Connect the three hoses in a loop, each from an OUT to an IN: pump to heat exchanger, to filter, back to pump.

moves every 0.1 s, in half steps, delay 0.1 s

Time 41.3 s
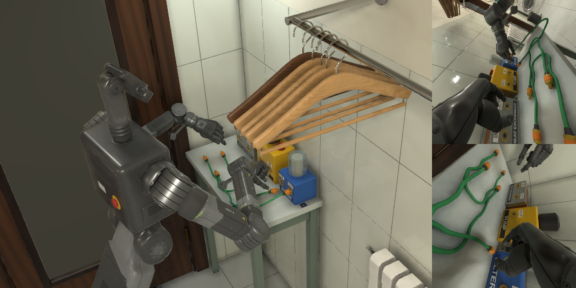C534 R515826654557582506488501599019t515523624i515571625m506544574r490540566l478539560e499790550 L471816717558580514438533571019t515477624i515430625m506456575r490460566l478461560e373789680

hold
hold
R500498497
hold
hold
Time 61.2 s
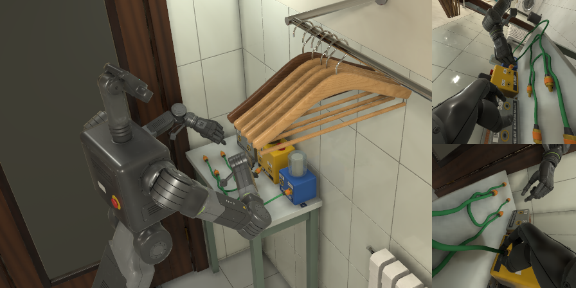C534 R504827669552582524457500591000t510536623i517552625m507545563r490543556l478542551e499787559 L471816717558580514438533571019t515477624i515430625m506456575r490460566l478461560e373789680

hold
hold
R504502498499506504500
R511504499498512509500
R516508501494518513500
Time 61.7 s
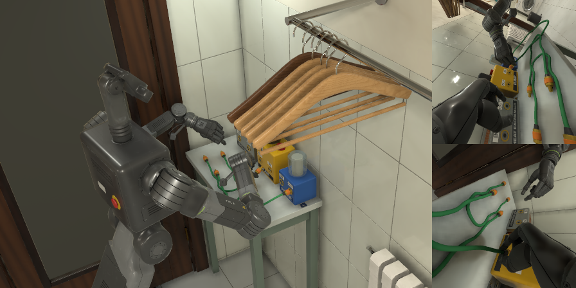C534 R504827669551583522460500592000t510536623i516553625m507545563r490543556l478542551e499787560 L471816717558580514438533571019t515477624i515430625m506456575r490460566l478461560e373789680

R518510500492520515500
R514508502494518513500
R511504499496514510500
R504500498
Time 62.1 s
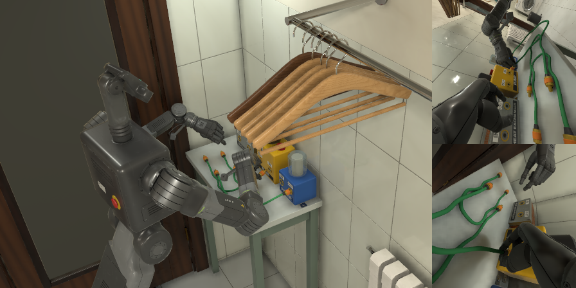C534 R507829670546588513471501596000t510536623i516553625m507545563r490543556l478542551e498786563 L471816717558580514438533571019t515477624i515430625m506456575r490460566l478461560e373789680

hold
hold
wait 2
R503490511492522515500
R508484521486540528500
